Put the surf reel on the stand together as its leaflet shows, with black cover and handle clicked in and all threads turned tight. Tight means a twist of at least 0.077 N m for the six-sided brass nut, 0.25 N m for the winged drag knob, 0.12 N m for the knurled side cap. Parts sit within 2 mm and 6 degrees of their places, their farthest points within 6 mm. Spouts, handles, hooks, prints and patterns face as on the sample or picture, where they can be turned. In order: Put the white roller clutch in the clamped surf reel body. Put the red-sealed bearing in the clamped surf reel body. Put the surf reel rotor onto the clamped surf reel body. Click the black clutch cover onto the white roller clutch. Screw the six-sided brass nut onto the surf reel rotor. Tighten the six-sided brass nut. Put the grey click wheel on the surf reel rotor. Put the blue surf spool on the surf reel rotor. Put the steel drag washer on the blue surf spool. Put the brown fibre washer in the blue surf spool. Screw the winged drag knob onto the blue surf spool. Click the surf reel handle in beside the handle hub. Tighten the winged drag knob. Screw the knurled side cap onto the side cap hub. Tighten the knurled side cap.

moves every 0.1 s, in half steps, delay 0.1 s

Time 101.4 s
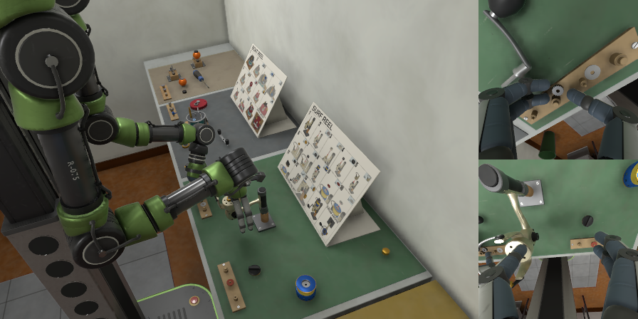C539 R480695432500600500531500405103t500443647i512563647m488563647e411637367 L442734494500600500455500411023t500521630i512481631m488481631e380638476

R473502502t500495500
R476500508t500493499
R479502510t500490498
R482502513t500487497
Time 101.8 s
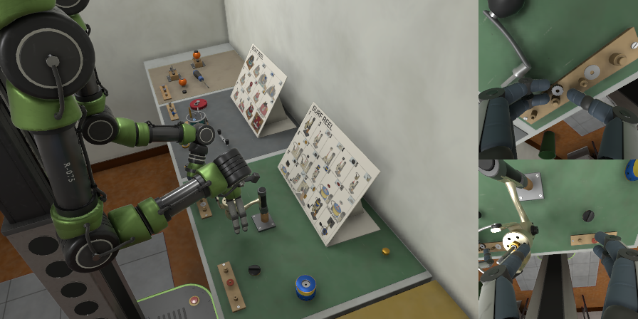C539 R476695432501600500531500405100t500446648i512563647m488563647e409637365 L442734494500600500455500411023t500521630i512481631m488481631e380638476

R489502517t500485497
R495502520t500487497
R499502516t500490497
hold
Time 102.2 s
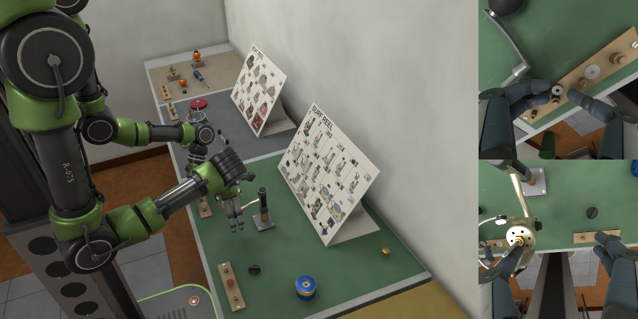C539 R474696435500600500532500405114t500432645i512563647m488563647e410637365 L441734494500600500455500410023t500521630i512481631m488481631e380638476

Rt500503501
R497500500t500506502
hold
R497500500
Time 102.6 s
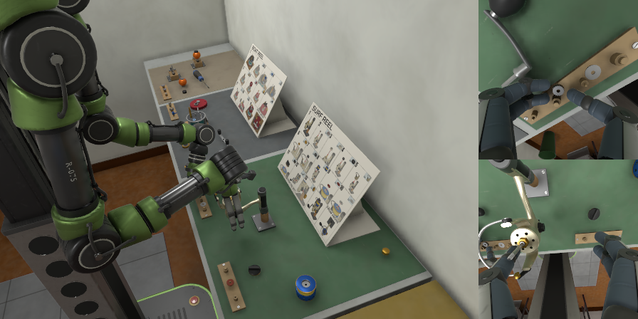C539 R474696435500600500532500405113t500433645i512563647m488563647e410637365 L442734494500600500455500410023t500521630i512481631m488481631e380638476

Rt500502500
R503500500t500502500
R507500498
R511500500t500502500
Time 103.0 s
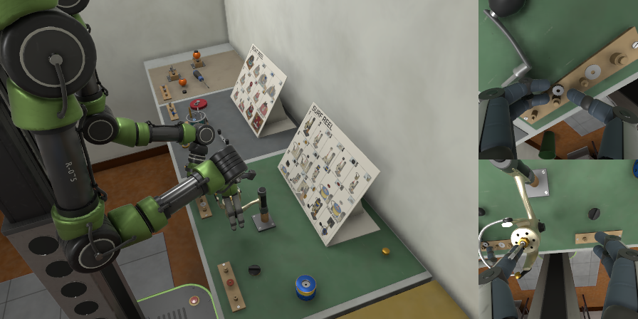C539 R474696436500600500532500405111t500435645i512563647m488563647e410637365 L442734494500600500455500410023t500521630i512481631m488481631e380638476

R514500500
R517500500
R517502497t500504501
R517502497t500506502
